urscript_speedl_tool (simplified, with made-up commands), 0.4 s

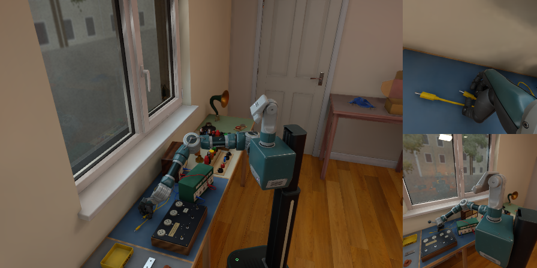R -318 1087 1162, -12 97 -19, -75 4 66, 11, tips 17 29 106, 18 66 108, 6 43 74, -10 40 66, -21 40 59. Base. Camera 1084, 0 45 90, 100 1 0

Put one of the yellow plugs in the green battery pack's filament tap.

speedl(in_tool([0.000, 0.001, -0.001, 0.00, 0.00, 0.00]), a=5)
rq_move(249)
set_thumb([0.000, 0.009, 0.000])
set_index([0.003, -0.016, 0.000])
set_middle([0.000, 0.000, 0.000])
set_ring([0.000, 0.000, 0.000])
set_little([0.000, 0.000, 0.000])
set_base([0.000, 0.000, 0.000])
